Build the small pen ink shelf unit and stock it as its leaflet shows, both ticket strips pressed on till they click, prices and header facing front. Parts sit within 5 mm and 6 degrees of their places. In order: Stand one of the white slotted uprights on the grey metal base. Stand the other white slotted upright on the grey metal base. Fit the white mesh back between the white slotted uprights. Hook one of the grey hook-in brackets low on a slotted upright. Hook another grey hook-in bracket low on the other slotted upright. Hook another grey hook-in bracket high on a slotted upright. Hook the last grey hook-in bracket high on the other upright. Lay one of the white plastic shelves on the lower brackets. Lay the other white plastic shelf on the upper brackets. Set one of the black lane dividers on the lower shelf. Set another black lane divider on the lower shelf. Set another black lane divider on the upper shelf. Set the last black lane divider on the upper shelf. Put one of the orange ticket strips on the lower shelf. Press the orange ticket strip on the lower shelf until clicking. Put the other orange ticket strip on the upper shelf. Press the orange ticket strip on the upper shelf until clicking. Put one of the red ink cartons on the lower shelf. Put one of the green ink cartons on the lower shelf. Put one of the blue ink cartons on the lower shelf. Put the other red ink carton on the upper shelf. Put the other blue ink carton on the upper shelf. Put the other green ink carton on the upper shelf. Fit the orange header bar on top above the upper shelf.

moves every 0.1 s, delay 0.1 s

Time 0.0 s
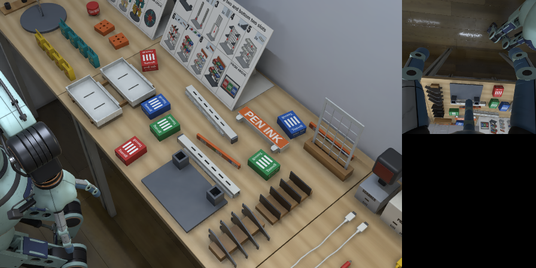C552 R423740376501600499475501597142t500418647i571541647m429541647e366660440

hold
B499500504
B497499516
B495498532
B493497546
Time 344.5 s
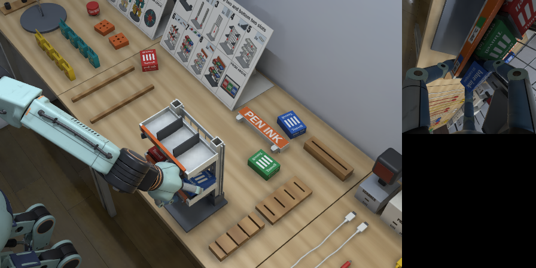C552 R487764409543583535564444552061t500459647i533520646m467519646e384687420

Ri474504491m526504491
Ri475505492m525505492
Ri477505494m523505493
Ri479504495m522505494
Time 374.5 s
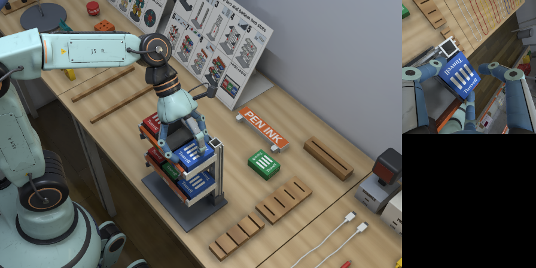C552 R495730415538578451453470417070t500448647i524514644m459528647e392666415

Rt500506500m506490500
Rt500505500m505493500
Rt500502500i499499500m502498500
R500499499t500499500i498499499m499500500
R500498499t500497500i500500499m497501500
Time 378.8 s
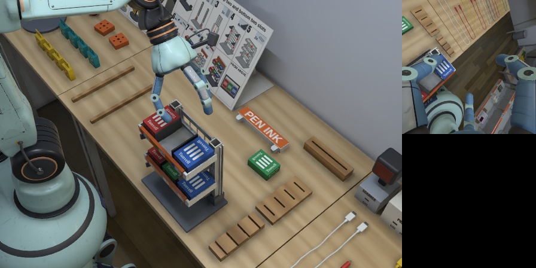C552 R495691414538579451453470417105t500439646i552530647m448531647e391638414

R510511508501499507500
R516519513502498510500
R522526517502497513500
R530533521503497516500
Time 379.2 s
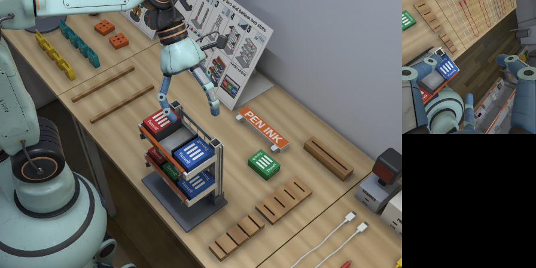C552 R499696417531582452458467416105t500439646i552530647m448531647e399637417

R536538524504497516500
R538541525505497515500
R537542524506497514500
R535544523505498513500
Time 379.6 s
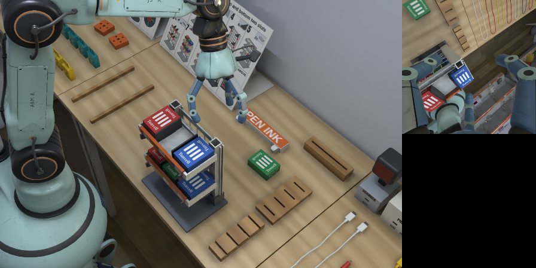C552 R511710427514589457469462413105t500439646i552530647m448531647e425641426

R534547522505498513500
R529549521505497514500
R525552520505496516500
R524554520505494517500
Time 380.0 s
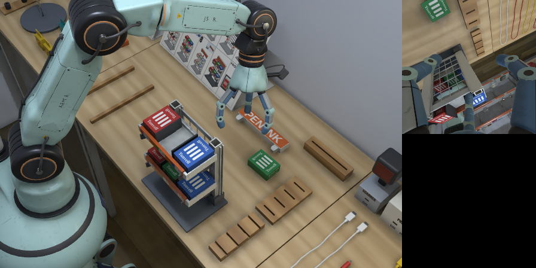C552 R526731437495593463480463409105t500439646i552530647m448531647e452655434

R525554519506492516500
R526550517506490514500
R527547515506489512500
R525545512507489509500
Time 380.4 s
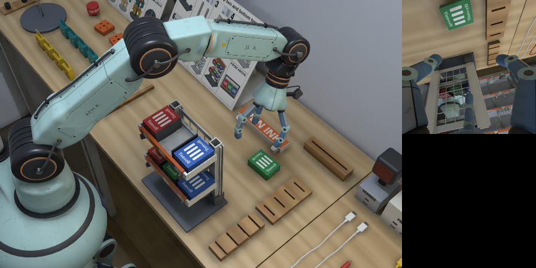C552 R537757447473591469501468405105t500439646i552530647m448531647e474679440

R520542508506489506500
R512537504504491503500
R506532501503494501500
R501523499502497500500
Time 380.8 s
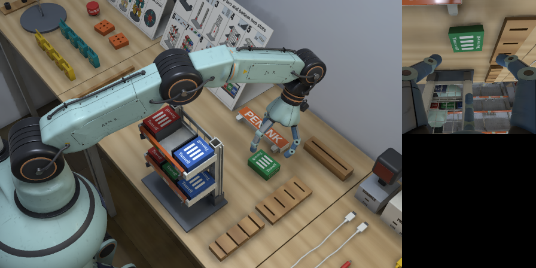C552 R546775451467590471519476405105t500439646i552530647m448531647e485702443

R498516497501498500500
R498507498501499500500
hold
hold
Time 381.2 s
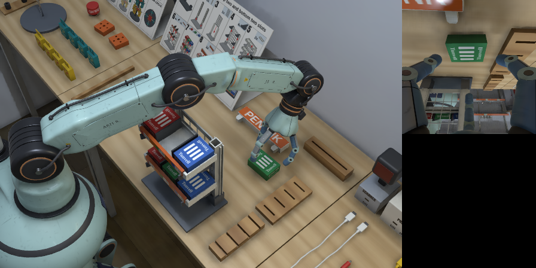C552 R545783450468590472523478405105t500439646i552530647m448531647e486704443

hold
R496506499
R492513498499499500500
R491517496
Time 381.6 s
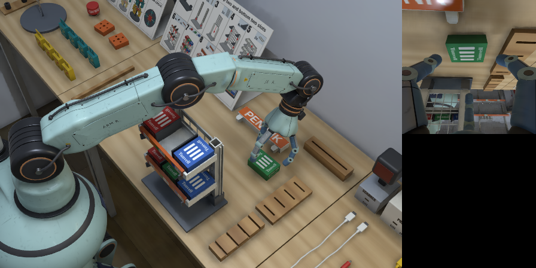C552 R545784450468590472523479405105t500439646i552530647m448531647e486703443

R491520495
R492517495
R495512496
R498506498
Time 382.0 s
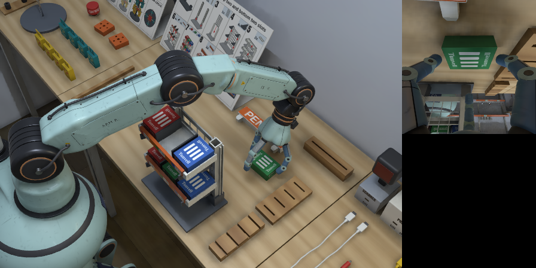C552 R541792448468590471524478405105t500439646i552530647m448531647e485701443

hold
R500500500
Rt500514500i490494500m509494500
hold
Rt500511500i490494500m509494500
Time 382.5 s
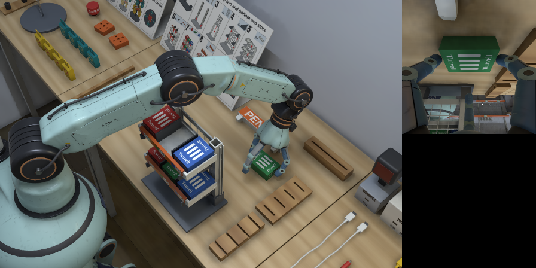C552 R540794448468590471524478405101t500442646i551529647m449530647e485701443

Rt500501500i493495500m506497500
Rt500515498i475483495m522487496
Rt500531493i459474485m537479486
Rt500536490i458472482m537479483
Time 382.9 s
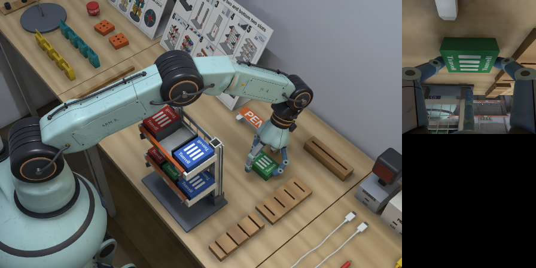C552 R540794448468590471524478405082t500448647i543528647m462522647e485701442

Rt500538489i465467483m524486487
Rt500532493i483464491m501499502
Rt500524496i497464496m486508510
Rt499516498i504471499m478513512
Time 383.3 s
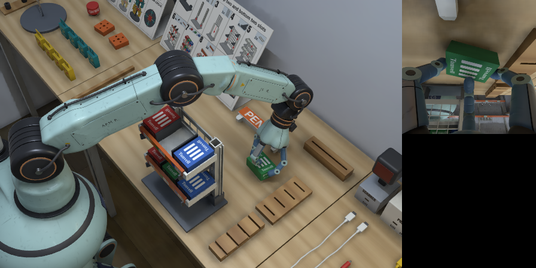C552 R540794448468590471524478405048t500451646i525535644m496502633e485701442

R500496500t500512499i504478500m479512508
R500489500t500511499i499484499m484509504
R500482500t500510499i495488499m489506502
R500477500t500509500i494489499m493504501
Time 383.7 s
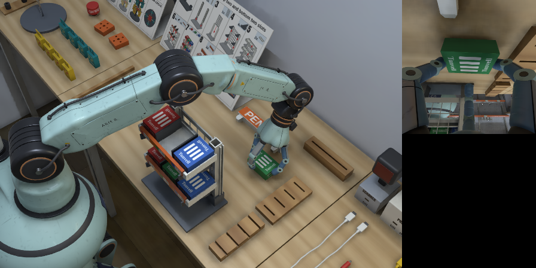C552 R541791448468590471524478405073t500449647i542528647m473516645e485700442

R500477500t500508500i493490499m495503501
R500481500t500511499i490486498m501500500
R500489500t500515498i485483497m506497498
Rt500519497i480480495m512493497
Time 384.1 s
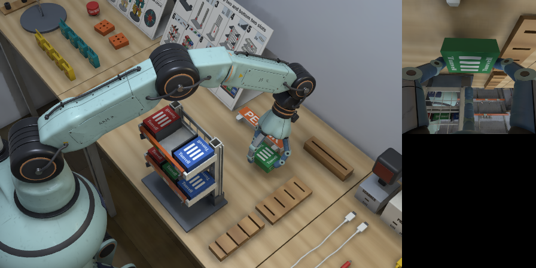C552 R540782447468590471524478405079t500449647i543529647m466520646e483695442

Ri481480495m509494497
Rt500516498i485481497m503498500
Rt500513498i490483498m496503501
R498496501500501499500t500510499i493486499m491505502
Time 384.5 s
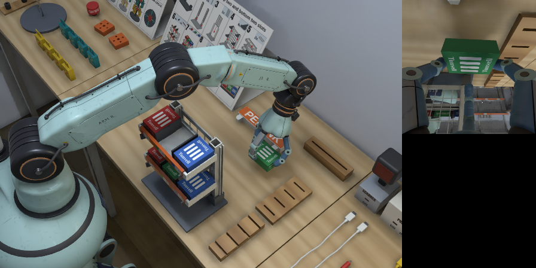C552 R540781447468590471524478405069t500450647i542529647m476514643e483695442

R495490503501503499500t500508499i494488499m491505502
R491481505502506499500i494489500m493504502
R486471506502510498500t500508500
R481462507502513498500t500511499i489486498m502499499
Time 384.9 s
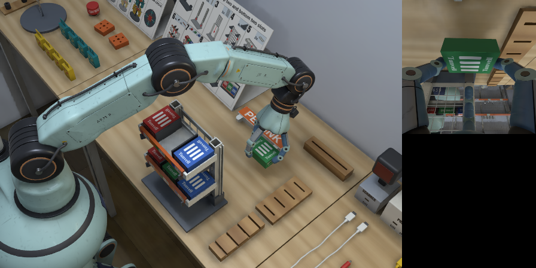C552 R538777449468591474519479404078t500450647i544529647m467519646e480690441

R476453508503516498500t500515499i483483497m507496498
R474449506503518497500t500518498i479480496m511494497
R473446503503519496500i481481496m508495498
R472445499503520495500t500515498i485481497m502499500
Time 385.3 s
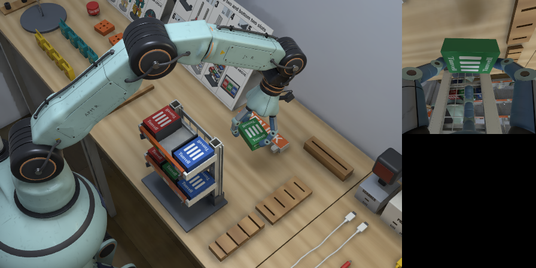C552 R528758452467593485495483402073t500450647i543529647m471517645e470672438

R473446493502521493500t500512499i490483498m495503502
R474446488502522493500t500510499i492485499m493504502
R473448482503524493500t500508499i493487499m492504501
R469455479503528495500t500508499i494489499m494504501
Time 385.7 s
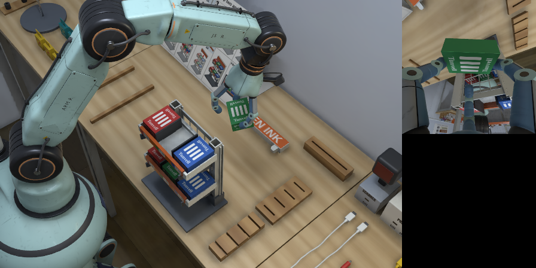C552 R517734450475597498463489408074t500450647i542529647m471517645e450653431

R462464478504530500500t500507499
R458474478505532504500t500512499i490486498m501499500
R458483478506532507500t500515498i484482497m508495498
R459491480505530509500t500519497i479480495m512493496
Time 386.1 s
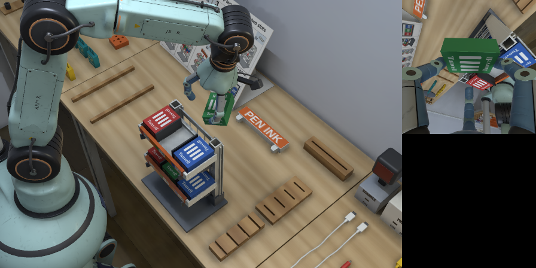C552 R501718441480597515426495433079t500449647i544529647m466520646e428642423

R464498483504526510500i480480495m509495497
R470504487504521509500t500515498i485481497m502499500
R476510489503517508500t500512499i490483498m495503502
R483513493502512505500t500510499i492485498m492505502
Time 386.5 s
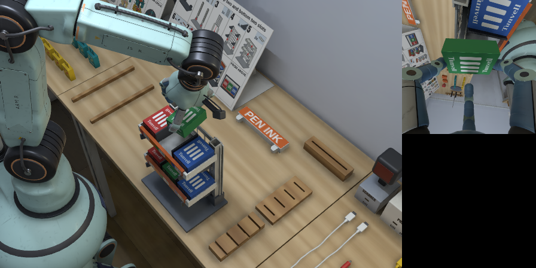C552 R485716433478592531406489466069t500450647i541529647m476514643e414638420

R491514497501506503500t500509499i493487499m492505502
R496510499t500508499i494489499m493504501
hold
R500501500499500500500t500510499i491487499m500499500
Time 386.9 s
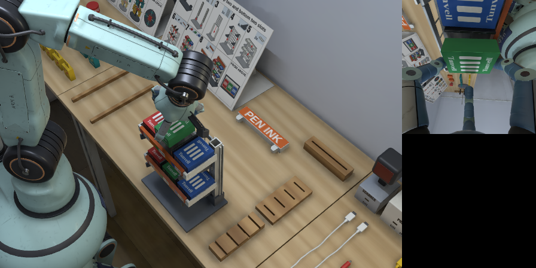C552 R480721432477590536404484477077t500450647i543529647m467519646e413638420

Rt500514499i486483498m506497499
Rt500517498i482480496m510494498
R501499499501500501500
R503499499503500504500t500515498i485482497m503498499
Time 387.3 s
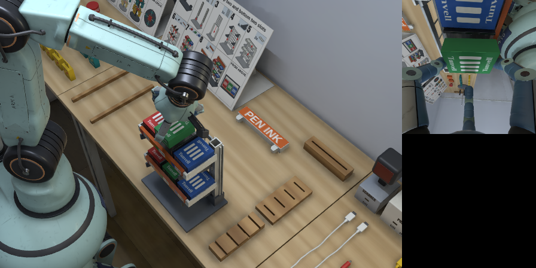C552 R480722432477591535404484477074t500450647i543529647m470517645e413638420

R505500499505500506500t500512499i489484498m497502501
R506503498505500506500t500510499i491486499m493504502
R503506498502500503500t500509499i492488499m492504502
R500508501497500498500t500508499i493489499m493504501
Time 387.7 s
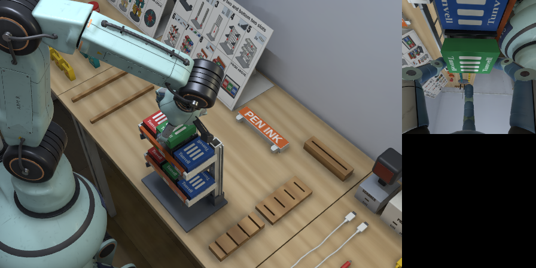C552 R481722431470586540405478476074t500450647i543528647m471516645e419639419

R497510503494500496500
R497514504494500497500t500511499i489486498m501500499
R500515502496500499500t500515498i484483497m507496498
R502513502498500501500t500519497i479480495m512493497
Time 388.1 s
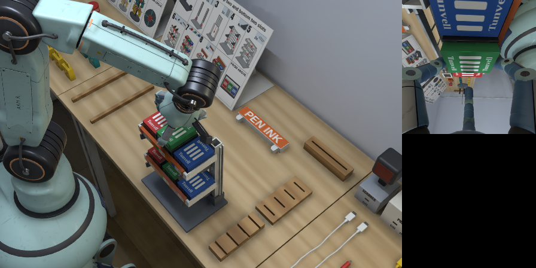C552 R481726432472589536405480477079t500449647i544528647m465520646e418639420

R502509501i480480496
R501504501499501500500t500516498i484481496m503498499
Rt500513499i490482498m496502502
Rt500511499i492485498m492505502
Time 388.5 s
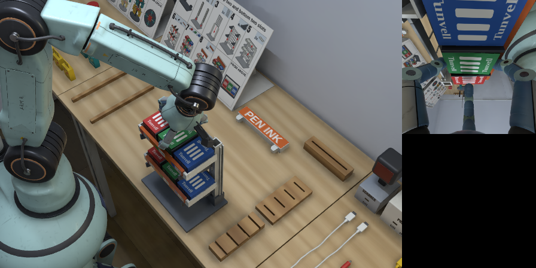C552 R481731432472590533405478479069t500450646i541529647m476514643e420639420

Rt500509499i493487499m492505502
Rt500505500i496494500m498501500
Rt500501500i499500500m505497499
R499499500t500498500i500501500m504497499
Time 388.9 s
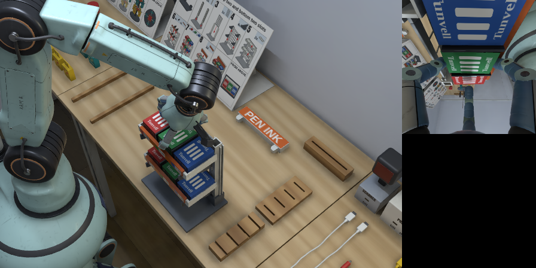C552 R481731432472590533405479479077t500449647i543529647m468518645e420639420

R499497501t500496500i502502500m501500499
R499497501t500490500i508503500m487508501
R499497501t500486500i514504500m477513502
Rt500493500i509501500m479512502
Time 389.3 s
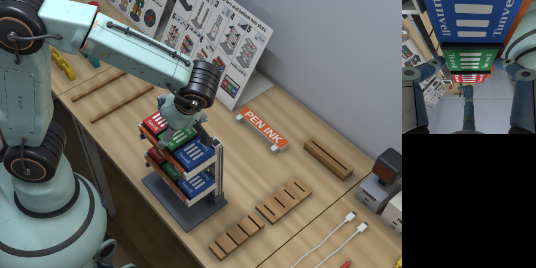C552 R481730433473590533405479479081t500445647i546531647m470518645e419639420

R500499500t500500499i502498500m486508501
Rt500502500
Rt500502500
hold
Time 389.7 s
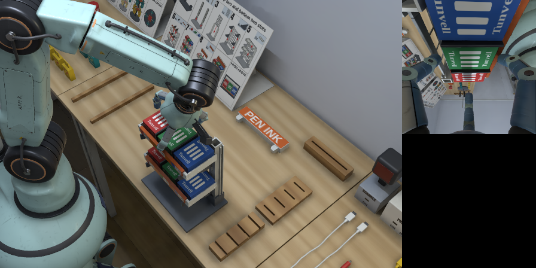C552 R481730433473590533405479479105t500439646i553532647m449529647e419639420

hold
hold
R500494500
R500488500
R500483500
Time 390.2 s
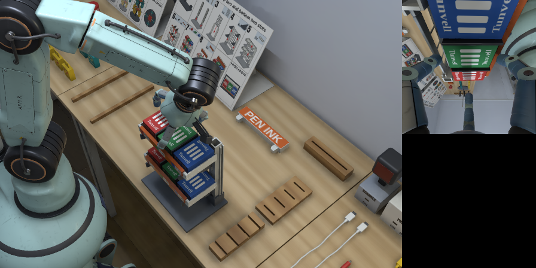C552 R481728433473590533405479479105t500440647i553531647m448530647e418639420

R500481500
R500484500
R500489500
R501494500
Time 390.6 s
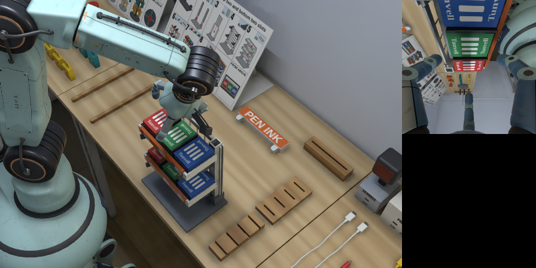C552 R481721433473590533405479479105t500440647i553531647m448530647e416639420

hold
hold
R505499502501494498500t500505500i496497500m504497500
R511498504501488495500t500511500i491494500m510494500
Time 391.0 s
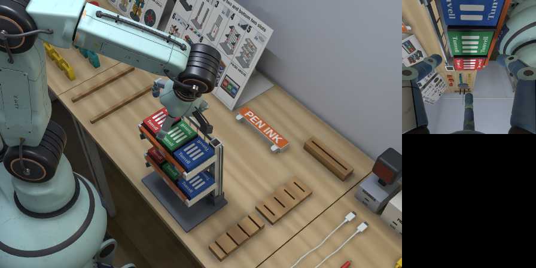C552 R481720433473590533405479479105t500440647i553531647m448530647e415638420

R518498506501481492500t500511500i491494500
R523499509501475490500t500508500i491494500m510495500
R528500512501470489500t500504500i491495500m504498500
R530501514501468488500t500503500i496498500m504498500
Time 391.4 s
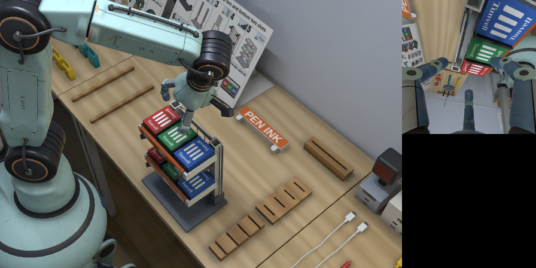C552 R488719435474593527413489453083t500451647i544525647m458524647e420639420

R531505517502468488500t500504500i496498500m503498500
R532508519502468488500t500501500i499500500m501500500
R532513521501468489500t500507499i489494498m509495498
R532519523501468490500t500501500i499499500m501499500
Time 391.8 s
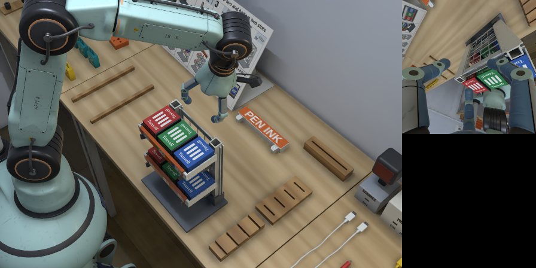C552 R502721443480597517446503416073t500455647i538522647m462522647e430642423

R531525525501467492500t500509499i490494498m511494498
R530529527501466493500t500499500i504502500m497501500
R527531527501466495500m497502500
R524533527501466496500
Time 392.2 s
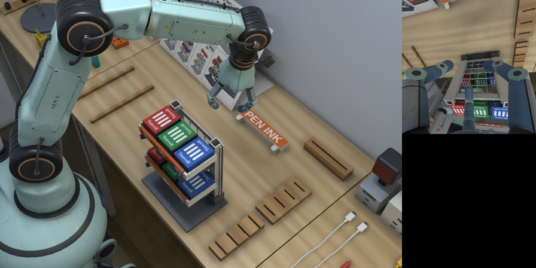C552 R516731454485599509495508400059t500461646i532518646m468518646e443649429

R524537528502466496500
R525539527502466496500
R527544527501466496500
R528547527501468495500
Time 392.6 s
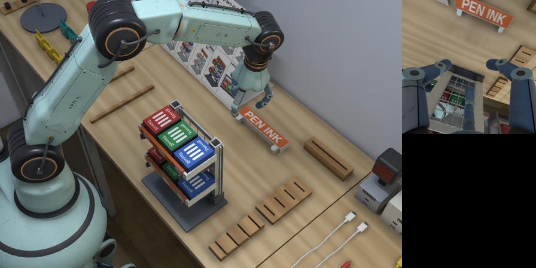C552 R529749467488599502552508415069t500457646i537521646m463522646e457659437

R527549527502470495500
R524548524502473494500
R520547521501477494500
R516543517501482495500
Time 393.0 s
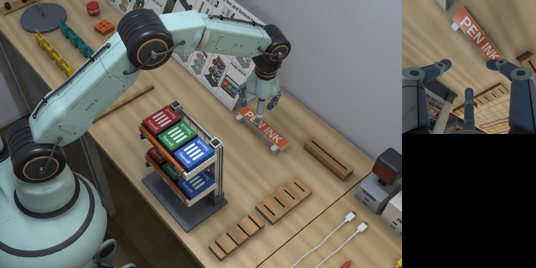C552 R540770479494600499584504446070t500457646i537521646m463522646e469675446

R512538513501486496500
R508531509501490497500
R504523504501495498500
R502516501501498499500
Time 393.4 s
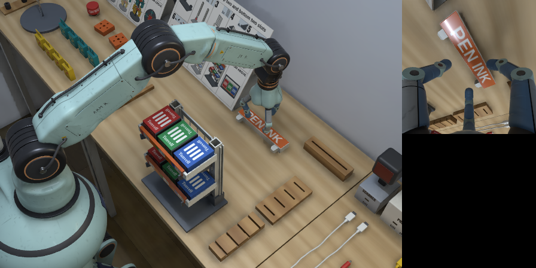C552 R545786484499600499593500464070t500457646i537521646m463522646e474686451

R500509500
hold
hold
R500506500
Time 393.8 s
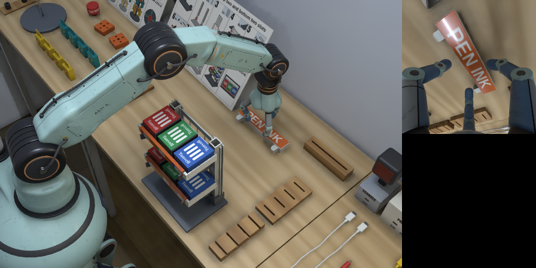C552 R545789485500600500594500465070t500457646i537521646m463522646e475688451

R499513501499501499500
R499518501
R500520500
R500517500
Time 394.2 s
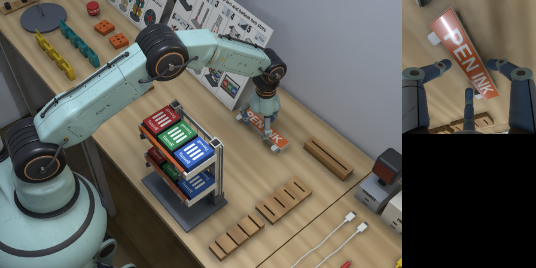C552 R545794485500600499593499464070t500457646i537521646m463522646e476690452

R500512500
R500506500
R500502500
hold
